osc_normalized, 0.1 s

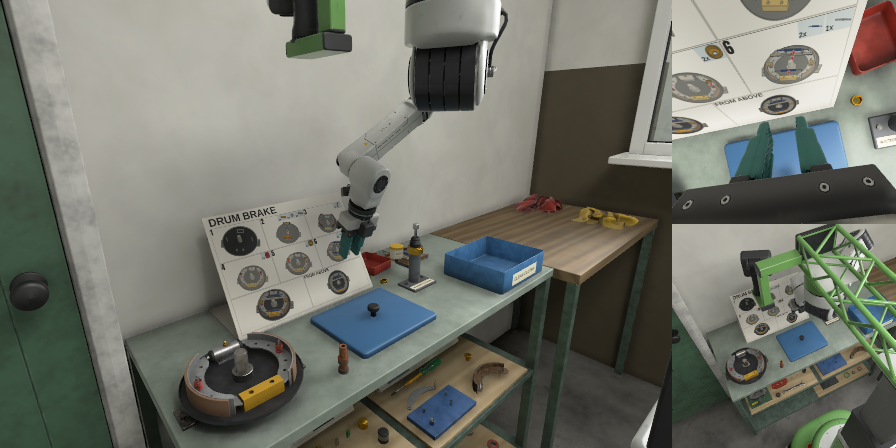R 655 -57 947, 38 -1 -93, -3 -100 0, 29. Base. Camera -78 554 1313, 76 -59 -29, -62 -78 -3

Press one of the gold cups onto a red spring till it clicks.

[0.020, -0.158, -0.016, 0.003, 0.002, -0.133, 0.38, 0.000, 0.000, 0.000]
